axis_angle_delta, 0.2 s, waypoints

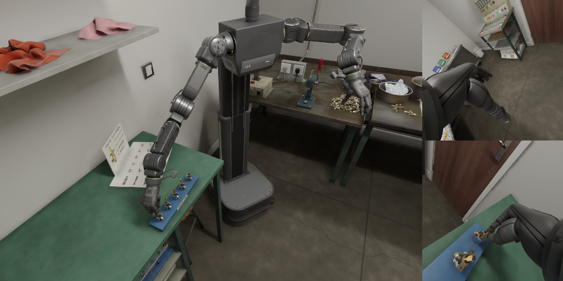R 446 -681 82, 6 0 -100, 76 -65 5, 1, tips 13 29 105, 13 48 107, 5 37 57, -8 35 51, -18 34 45. L 524 220 316, 0 0 -100, -100 0 0, 81, tips 13 10 103, 18 -89 104, 3 -90 105, -11 -90 102, -24 -88 86. Base. Camera 1047 -675 880, -71 30 -64, 44 90 -6

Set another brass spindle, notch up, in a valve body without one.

right position: 0.0 0.0 0.0; rotation: -0.62 -0.78 -0.06 0.2; gripper: 1.3; thumb: 0.0 -0.6 -0.1; index: -0.2 1.3 -0.1; middle: 0.0 -0.1 0.4; ring: 0.0 0.0 0.2; little: 0.0 -0.1 0.2
left position: 0.1 0.0 0.0; rotation: -0.58 -0.80 0.12 0.1
base: 0.0 0.0 0.0
